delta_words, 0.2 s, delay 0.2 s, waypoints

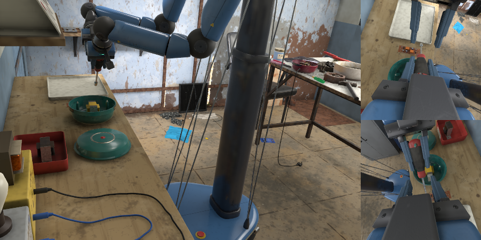R -311 332 1284, 27 70 -66, -93 3 -36, 50. L -291 344 1224, -25 73 64, 93 -1 37, 33. Base. Camera 1350, 3 41 91, 100 -8 0

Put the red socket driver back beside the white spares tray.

R right 2 away 1 tipaway 0 L right 1 up 1 away 1 tipaway 0 close 32 B500500500
